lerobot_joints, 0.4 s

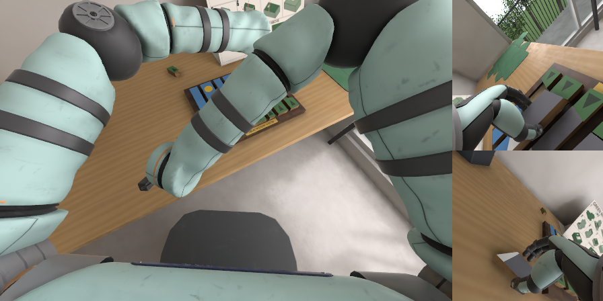R joints 125 11 -99 116 87 -91 154, 353 125 827, 0 0 -100, 97 24 0, 42, tips 12 12 104, 20 66 105, 5 66 105. L joints 112 20 -98 59 125 -47 7, 611 -115 853, -3 5 -100, -48 87 6, 33, tips 13 -16 104, 20 -62 105, 5 -62 105. Torso joints 153. Base. Camera 193 4 1239, 41 3 -91, 5 -100 -1
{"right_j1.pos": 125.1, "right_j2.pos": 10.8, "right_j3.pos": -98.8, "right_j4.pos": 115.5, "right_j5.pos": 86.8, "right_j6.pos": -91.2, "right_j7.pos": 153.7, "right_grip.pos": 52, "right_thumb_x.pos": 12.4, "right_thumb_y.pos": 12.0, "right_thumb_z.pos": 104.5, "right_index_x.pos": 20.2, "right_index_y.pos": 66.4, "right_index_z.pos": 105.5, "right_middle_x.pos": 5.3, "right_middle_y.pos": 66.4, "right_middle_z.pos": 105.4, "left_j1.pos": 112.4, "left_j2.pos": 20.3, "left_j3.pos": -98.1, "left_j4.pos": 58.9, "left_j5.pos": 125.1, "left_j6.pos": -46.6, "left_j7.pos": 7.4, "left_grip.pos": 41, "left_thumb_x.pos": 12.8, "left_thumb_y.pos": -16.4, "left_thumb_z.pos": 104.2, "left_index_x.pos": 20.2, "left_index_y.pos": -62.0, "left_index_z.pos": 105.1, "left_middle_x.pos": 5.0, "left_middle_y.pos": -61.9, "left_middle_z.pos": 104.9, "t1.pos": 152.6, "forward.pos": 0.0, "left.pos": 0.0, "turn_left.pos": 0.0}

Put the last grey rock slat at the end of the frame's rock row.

{"right_j1.pos": 124.3, "right_j2.pos": 10.3, "right_j3.pos": -99.6, "right_j4.pos": 115.1, "right_j5.pos": 85.7, "right_j6.pos": -91.1, "right_j7.pos": 154.1, "right_grip.pos": 19, "right_thumb_x.pos": 13.8, "right_thumb_y.pos": 30.0, "right_thumb_z.pos": 101.7, "right_index_x.pos": 19.4, "right_index_y.pos": 56.3, "right_index_z.pos": 104.1, "right_middle_x.pos": 5.4, "right_middle_y.pos": 56.3, "right_middle_z.pos": 103.2, "left_j1.pos": 111.0, "left_j2.pos": 19.0, "left_j3.pos": -98.1, "left_j4.pos": 57.5, "left_j5.pos": 124.2, "left_j6.pos": -45.8, "left_j7.pos": 6.8, "left_grip.pos": 22, "left_thumb_x.pos": 13.8, "left_thumb_y.pos": -31.9, "left_thumb_z.pos": 101.3, "left_index_x.pos": 18.8, "left_index_y.pos": -53.9, "left_index_z.pos": 103.3, "left_middle_x.pos": 5.4, "left_middle_y.pos": -53.1, "left_middle_z.pos": 103.0, "t1.pos": 152.6, "forward.pos": 0.0, "left.pos": 0.0, "turn_left.pos": 0.0}
